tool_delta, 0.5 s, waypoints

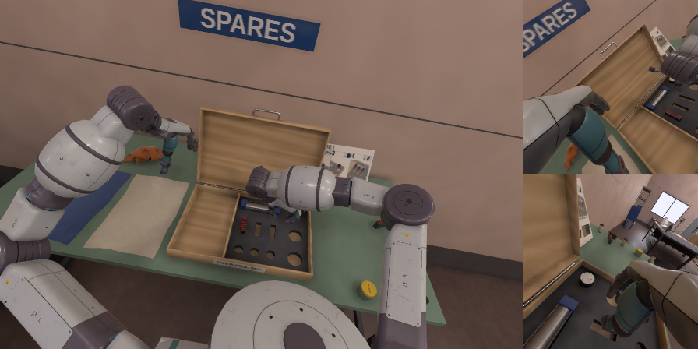R 190 815 648, 1 99 11, 100 0 -8, 37, tips 21 29 153, 30 87 155, 5 86 154. L -203 546 646, 0 100 1, -44 1 -90, 119, tips 21 14 152, 30 -130 154, 6 -130 154. Base. Camera 928, 9 67 74, 99 -13 0

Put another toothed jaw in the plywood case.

R533696503500494503501t500500500i500500499m500500500 L500500500t500500500 B500500500
